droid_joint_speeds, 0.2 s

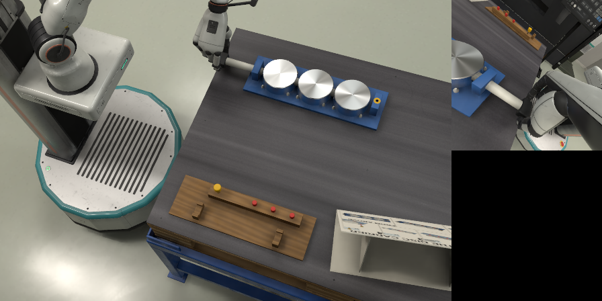R joints -47 41 100 -46 79 130, 457 289 195, 0 7 -100, -1 -100 -7, 26, tips 21 34 176, 21 99 178, 9 64 89, -14 61 79, -31 59 72. Torso joints 440. Base. Camera 995 -690 1748, -23 38 -90, 93 36 -9

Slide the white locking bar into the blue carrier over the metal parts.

[0.20, 0.13, -0.30, -0.05, 0.03, -0.23, 0.92, 0.000, 0.000, 0.000, 0.000, 0.000, 0.000, 0.000, 0.000, 0.000, 0.000, 0.000, 0.000, 0.000, 0.000, 0.000, 0.000, 0.000, 0.000, 0.00]
